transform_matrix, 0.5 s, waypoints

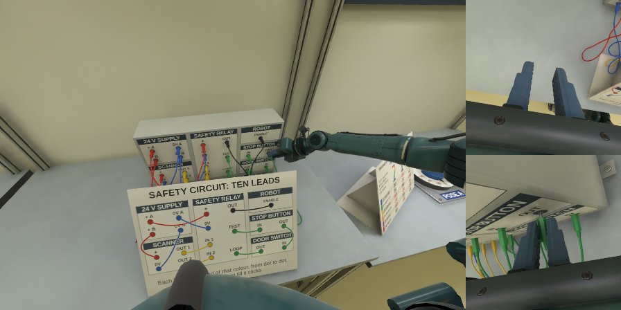R 606 -289 129, 58 46 -68, -1 -82 -57, 10. L 339 423 367, 44 0 -90, -1 -100 0, 25. Base. Head -12 40. Camera 112 -18 582, 75 -16 -64, -21 -98 0
right matrix: 0.816 -0.008 0.578 0.606 -0.333 -0.824 0.458 -0.289 0.473 -0.566 -0.675 0.129; gripper: 0.010
left matrix: 0.897 -0.007 0.443 0.339 -0.006 -1.000 -0.004 0.423 0.443 0.001 -0.897 0.367; gripper: 0.025
base: 0.000 0.000 0.000
head: -0.208 0.699

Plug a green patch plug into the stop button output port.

right matrix: 0.811 -0.008 0.585 0.621 -0.337 -0.824 0.455 -0.289 0.478 -0.566 -0.671 0.131; gripper: 0.000
left matrix: 0.897 -0.007 0.442 0.339 -0.006 -1.000 -0.004 0.423 0.442 0.001 -0.897 0.366
